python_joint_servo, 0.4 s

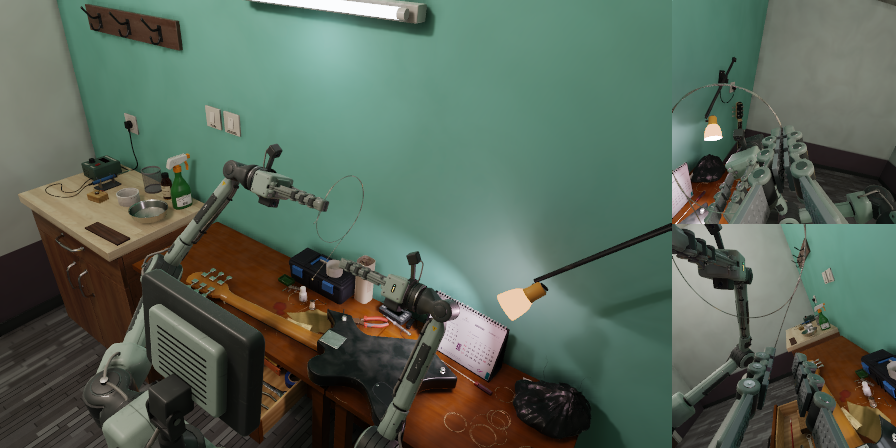R joints 61 -1 4 87 -91 94 5, 588 12 1123, 0 100 0, 81 0 -59, 24. L joints 96 40 -43 81 -38 65 -5, 525 59 1301, 0 -100 0, -90 0 44, 0. Torso joints 236. Camera -167 -493 1788, 69 51 -52, 60 -80 3
right.servo_j([1.071, -0.015, 0.065, 1.523, -1.586, 1.634, 0.083])
right.gripper.move(0.024)
left.servo_j([1.674, 0.704, -0.747, 1.421, -0.664, 1.141, -0.090])
left.gripper.move(0.000)
torso.move(0.236)

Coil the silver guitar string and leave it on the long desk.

right.servo_j([1.025, -0.035, 0.068, 1.598, -1.618, 1.579, 0.144])
